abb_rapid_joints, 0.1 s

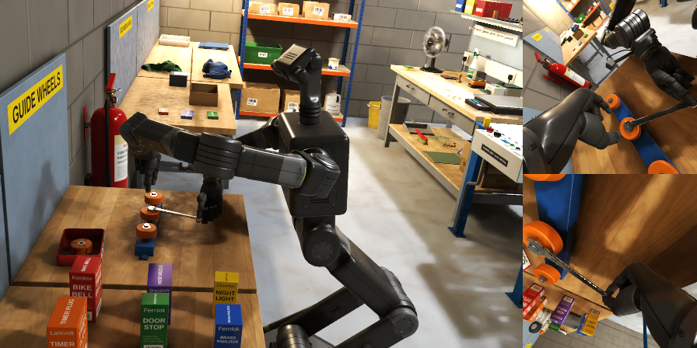R joints 59 30 -70 130 -124 59 12, 344 99 66, 18 98 -5, -4 -5 -100, 0, tips 15 40 123, 17 50 125, 6 45 63, -10 43 56, -22 42 51. L joints 117 32 -107 86 138 -62 -58, 489 54 147, 1 0 -100, 18 98 0, 24, tips 15 -20 125, 15 -75 126, 6 -44 74, -10 -40 66, -22 -39 59. Torso joints 214. Base. Camera 372 1544 782, -12 -92 -36, -99 9 10
T_ROB_R: MoveAbsJ [58.7,30.2,-70.3,130.2,-124.4,59.5,11.8], vmax, fine, tool0;
T_ROB_R: g_MoveTo 0.0;
T_ROB_R: Set_thumb [15.2,40.0,123.2];
T_ROB_R: Set_index [16.8,50.0,125.2];
T_ROB_R: Set_middle [6.4,44.6,62.9];
T_ROB_R: Set_ring [-10.0,43.0,56.0];
T_ROB_R: Set_little [-22.1,42.1,50.6];
T_ROB_L: MoveAbsJ [117.1,31.8,-107.3,86.4,138.3,-62.2,-58.2], vmax, fine, tool0;
T_ROB_L: g_MoveTo 24.4;
T_ROB_L: Set_thumb [15.0,-20.2,125.2];
T_ROB_L: Set_index [14.9,-75.2,126.3];
T_ROB_L: Set_middle [6.5,-44.0,74.0];
T_ROB_L: Set_ring [-9.7,-40.4,65.6];
T_ROB_L: Set_little [-21.6,-38.8,59.1];
Set_torso [214.2];
Set_base [0.0,0.0,0.0];

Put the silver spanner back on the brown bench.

T_ROB_R: MoveAbsJ [59.0,29.3,-70.5,129.4,-124.6,59.6,11.7], vmax, fine, tool0;
T_ROB_R: Set_thumb [18.1,69.9,108.1];
T_ROB_R: Set_index [23.1,20.4,108.9];
T_ROB_R: Set_middle [6.5,44.1,63.2];
T_ROB_R: Set_ring [-10.2,42.4,55.9];
T_ROB_R: Set_little [-21.7,42.1,50.5];
T_ROB_L: MoveAbsJ [117.1,31.9,-107.3,86.4,138.3,-62.3,-58.3], vmax, fine, tool0;
T_ROB_L: g_MoveTo 63.9;
T_ROB_L: Set_thumb [15.4,8.5,124.3];
T_ROB_L: Set_index [15.4,-102.7,124.8];
T_ROB_L: Set_middle [6.5,-44.0,74.1];
T_ROB_L: Set_ring [-9.7,-40.7,65.3];
T_ROB_L: Set_little [-21.0,-38.8,58.4];
Set_base [0.0,0.1,0.0];
